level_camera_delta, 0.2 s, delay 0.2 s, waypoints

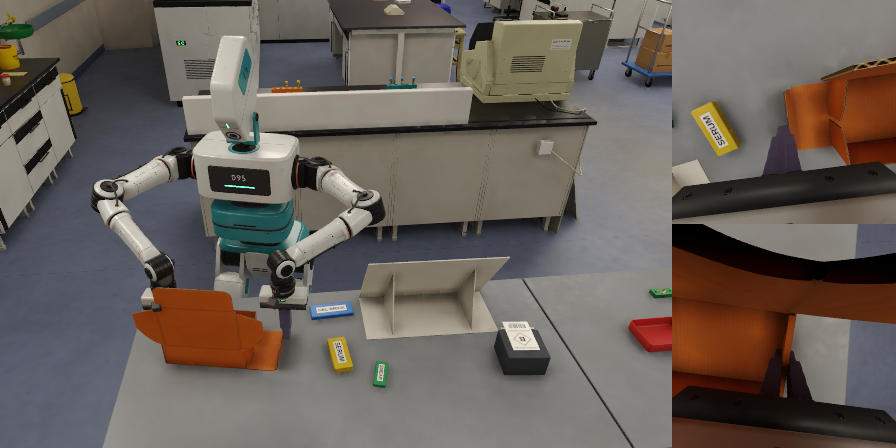R -480 1127 1092, -1 100 0, -100 -1 8, 9. L -137 1089 1064, 1 100 0, -100 1 8, 0. Base. Camera 1164, 0 55 83, 100 -1 0

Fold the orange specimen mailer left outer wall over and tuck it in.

R503504500500501499499 L510500500501461506525 B500500500
